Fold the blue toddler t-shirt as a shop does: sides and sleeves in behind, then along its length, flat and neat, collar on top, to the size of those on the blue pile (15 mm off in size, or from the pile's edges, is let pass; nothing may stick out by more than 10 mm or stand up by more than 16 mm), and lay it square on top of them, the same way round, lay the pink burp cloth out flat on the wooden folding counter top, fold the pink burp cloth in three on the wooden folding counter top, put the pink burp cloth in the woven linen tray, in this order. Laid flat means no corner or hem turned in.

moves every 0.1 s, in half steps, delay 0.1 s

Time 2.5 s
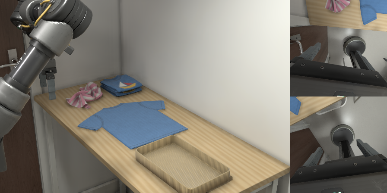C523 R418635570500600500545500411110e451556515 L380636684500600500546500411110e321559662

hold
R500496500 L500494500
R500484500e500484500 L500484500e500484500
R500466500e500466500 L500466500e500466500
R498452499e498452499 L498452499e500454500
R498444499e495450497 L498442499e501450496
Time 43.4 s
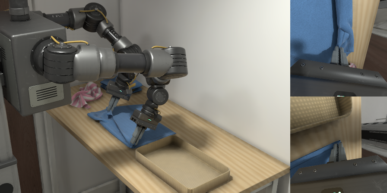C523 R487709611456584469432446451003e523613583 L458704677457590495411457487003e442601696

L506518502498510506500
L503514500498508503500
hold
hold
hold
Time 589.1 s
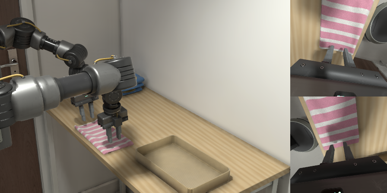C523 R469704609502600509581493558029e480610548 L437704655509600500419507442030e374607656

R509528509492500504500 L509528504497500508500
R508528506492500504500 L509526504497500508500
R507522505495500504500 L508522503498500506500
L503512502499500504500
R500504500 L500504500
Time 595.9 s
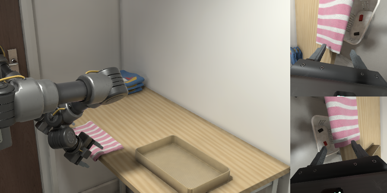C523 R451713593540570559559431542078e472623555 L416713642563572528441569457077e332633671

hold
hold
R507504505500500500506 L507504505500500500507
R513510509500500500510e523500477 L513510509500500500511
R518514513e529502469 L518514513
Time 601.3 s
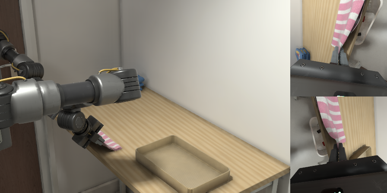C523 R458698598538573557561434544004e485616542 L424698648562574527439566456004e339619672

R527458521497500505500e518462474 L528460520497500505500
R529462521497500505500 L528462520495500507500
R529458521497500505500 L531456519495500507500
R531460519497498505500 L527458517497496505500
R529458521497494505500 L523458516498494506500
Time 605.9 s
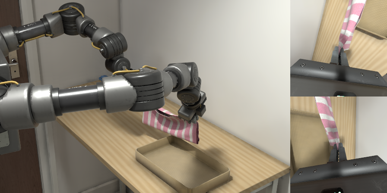C523 R548669582519581556557445561004e501600495 L504669623548582531443556439004e429590645

B521499444
B517499455
R495496504 B512499469
L495496504 B506500483
R497498505 L497498505
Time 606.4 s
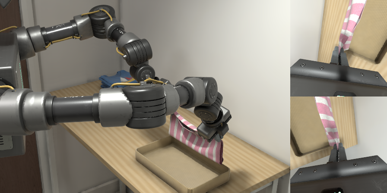C523 R563669553528581552566445550004e501600473 L527669601552582522434556450004e460590634

R497498505 L495498507
hold
hold
hold
hold
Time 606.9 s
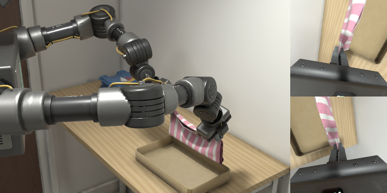C523 R562669553528581552567445550004e501600472 L526669601552582522434556450004e460590634

hold
hold
hold
R500510503 L500510503
R500522507 L501522506
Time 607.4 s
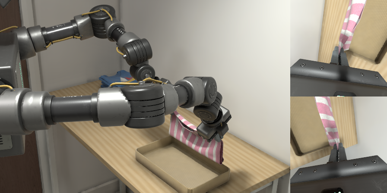C523 R562669553528581552567445550004e501600472 L526669601553582522434556450004e460590634

R499534512 L500534510
R499538512501500498500 L501536513
R500538510 L501538513
R501534508 L503534510
R504526508 L504528505
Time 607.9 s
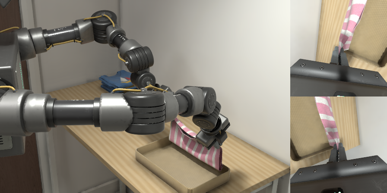C523 R562678556529580552566444550004e501606474 L527677604552582522434556450004e461595635

R507522507 L505522506
R507520507 L508518506
R508518506 L509518509
R508516503 L507516505
R506516502 L505514503
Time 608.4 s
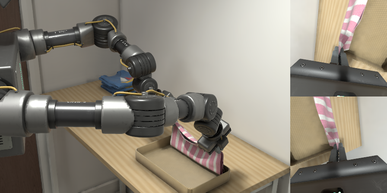C523 R564683557529580552566444550004e501610478 L529683606552582522434556450004e461600636

R500514500501500498500 L498514499501500498500
R494514498 L495516497
R490514493501500498500 L490516493501500498500
R487516491501500498500 L487514491501500498500
R484516488501500498500 L484516488502500497500
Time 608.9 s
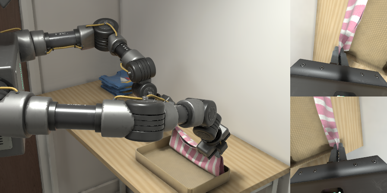C523 R564687557529580553566443550004e501613478 L528687605553582523434557450004e462603635

R482516487502500497500 L482516487e506504487
R480518486 L479518485
R477520484 L477518484501500498500
R476518483501500498500 L476520483
R474520482 L476520483503500500500
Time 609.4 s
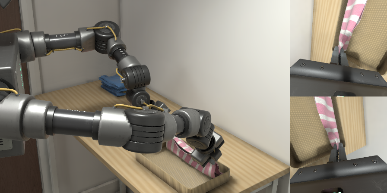C523 R559692553531579554565442549004e501616470 L523692601555580524436559451004e462605633

R476520483503500500500 L476520483503500500500
R477520484503500500500e495510472 L476520483502500497500
R479520485501500498500e496508478 L479522485
R478522487e495510479 L478524487
R478526487501500498500e495514479 L479524488
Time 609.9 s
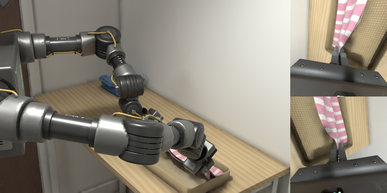C523 R553697549532578555564440548004e499619463 L517697597556579525437560452004e464609629

R480526486 L479524485
R479528485 L480526483
R482524484 L480526486501500498500
R482524487 L483524490
R484522491501500498500 L484522488
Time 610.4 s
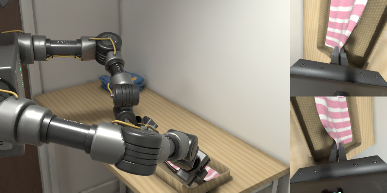C523 R548704545532577555564439548004e498622458 L512704593556578525437561452004e464614626

R487520491 L487518491
R489516492 L490514493501500498500
L495508497
hold
hold
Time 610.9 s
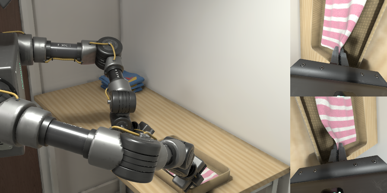C523 R545707543533577555563439547004e497625455 L510707592557578526437562452004e465618624

hold
R498500499
R498500499500500500506 L500498500500500500506
R502498501
R505496503500500500514 L502496504500500500510
R507494505 L504494505
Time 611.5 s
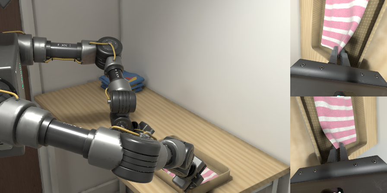C523 R545707543533577555563439547010e497625455 L510707592557578526437562452010e465618624

R505494503500500500506 L507494505500500500506
R505494503 L505496503
R505494503 L505496503
hold
hold
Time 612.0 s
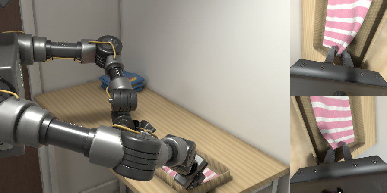C523 R547706544533577555563439547024e497625456 L511706593557578526437562452024e465617625

R497496498 L496496499
R496494495 L494494498
R496490492 L492490497
R494488491 L491488496
R493486490 L487486494e505478489
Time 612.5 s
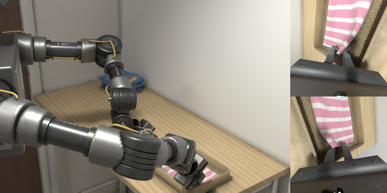C523 R546705544533577555563439547024e497624455 L510705592557578526437562452024e465616625

R492486487 L487484494e508470486
R490484486 L487482494e504472483
R490482486500500500503 L485482494500500500503e502472484
R492474484 L485474494e507460480
R492470480500500500508 L482470494500500500508e505452476
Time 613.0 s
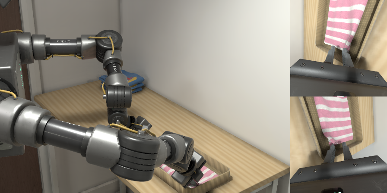C523 R544701540533577555563439547024e496621451 L507701591557578526437562452024e466610621

R489464480 L479462492e503440468
R488460482500500500505 L477458491500500503506e500436468
R484456484499498502500 L476458488499500504500e496432470
R479456485497498505507 L475458487497500505506e493432475
R472456488495500507500 L474456484495500507500e490440486
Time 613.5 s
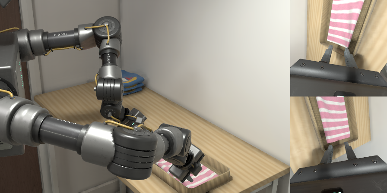C523 R541692535533577555563439548037e495615444 L502691589557578525437561452038e466595615

R469452485495500507508 L473452483495500507508
R467452484495500507500 L472452480495500507500
R467452484495500507508 L473454479495498507509e486446488
R470456484494500508500 L473456479495498507500e485446487
R472460485494500508510 L475460480495500507509e486454495
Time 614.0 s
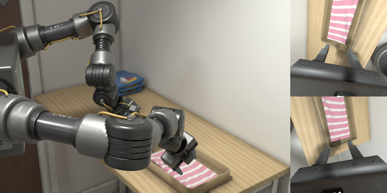C523 R534680532528580552566444550060e493606439 L495680584552582522434556450061e463581612

R475466487495500507500 L477466484495500507500
R480472491495500507500 L484474488495500507500
R489484495 L490486493
hold
hold
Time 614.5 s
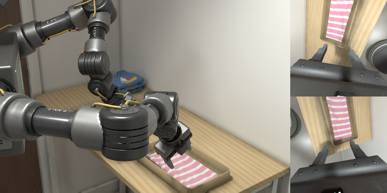C523 R528672528524584549569450552070e492599437 L490672580548585519431551448070e460573612

hold
hold
R499500502
hold
hold
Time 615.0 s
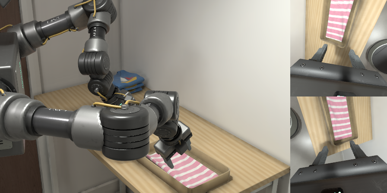C523 R528672529524584549569450552070e492599438 L490672580548585519431550448070e460573612

hold
hold
hold
hold
hold
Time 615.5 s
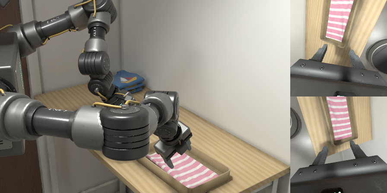C523 R528672529524584549569450552070e492599438 L490672580548585519431550448070e460573612

hold
hold
hold
hold
hold
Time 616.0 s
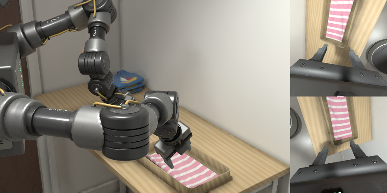C523 R528672529524584549569450552070e492599438 L490672580548585519431550448070e460573612

done
